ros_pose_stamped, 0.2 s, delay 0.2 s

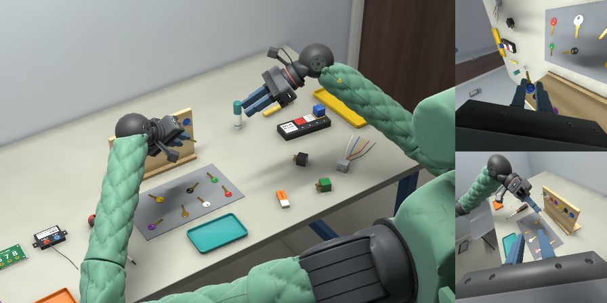R 787 136 1066, 9 85 -52, 99 -12 -3, 28. L 835 303 979, 42 -67 -61, 17 72 -67, 19. Camera -673 714 2188, 73 -26 -63, -35 -94 -2
right_pose: {position: {x: 0.7870, y: 0.1365, z: 1.0659}, orientation: {x: -0.658, y: -0.572, z: -0.358, w: 0.333}}
right_gripper: {position: 0.0280}
left_pose: {position: {x: 0.8353, y: 0.3031, z: 0.9794}, orientation: {x: -0.004, y: 0.898, z: -0.374, w: 0.232}}
left_gripper: {position: 0.0187}

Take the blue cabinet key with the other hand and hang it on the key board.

right_pose: {position: {x: 0.8262, y: 0.1900, z: 1.0280}, orientation: {x: -0.634, y: -0.622, z: -0.332, w: 0.319}}
left_pose: {position: {x: 0.8360, y: 0.3044, z: 0.9790}, orientation: {x: 0.374, y: 0.817, z: -0.240, w: 0.367}}
left_gripper: {position: 0.0000}
